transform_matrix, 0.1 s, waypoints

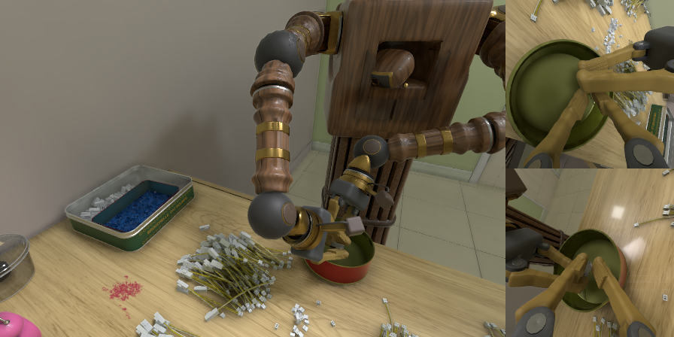R 499 -155 813, -43 62 -66, 74 -18 -65, 8. L 471 -173 802, 58 -38 -72, 44 -60 67, 6. Camera 887 -258 1204, -85 -15 -50, -17 99 -1
right matrix: 0.522 0.739 -0.426 0.499 0.763 -0.182 0.620 -0.155 0.381 -0.648 -0.659 0.813; gripper: 0.008
left matrix: 0.685 0.438 0.582 0.471 0.706 -0.597 -0.381 -0.173 0.181 0.672 -0.718 0.802; gripper: 0.006

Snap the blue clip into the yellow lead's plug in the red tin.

right matrix: 0.523 0.738 -0.426 0.498 0.765 -0.186 0.616 -0.156 0.375 -0.648 -0.662 0.813; gripper: 0.000
left matrix: 0.687 0.432 0.585 0.476 0.702 -0.602 -0.380 -0.168 0.188 0.671 -0.717 0.805; gripper: 0.000
